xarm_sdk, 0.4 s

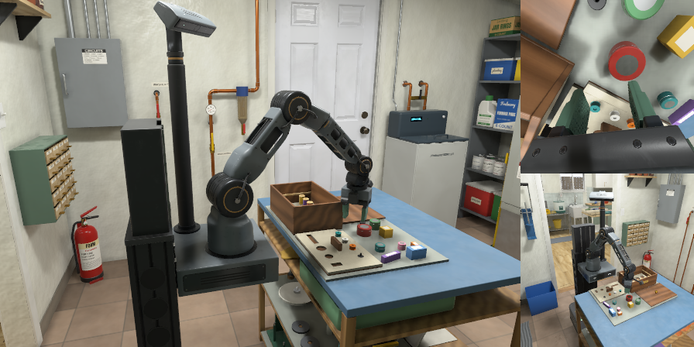R 524 80 84, -1 0 -100, 71 -71 0, 54. Base. Camera -107 -965 561, 25 93 -26, 96 -26 -1
arm.set_servo_cartesian([524.3, 80.5, 84.1, -179.9, 0.3, 44.9])
arm.set_gripper_position(488)
base.move(0.0, 0.0, 0.0)

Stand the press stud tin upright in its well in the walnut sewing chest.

arm.set_servo_cartesian([604.3, 101.2, 72.1, -180.1, 0.2, 49.3])
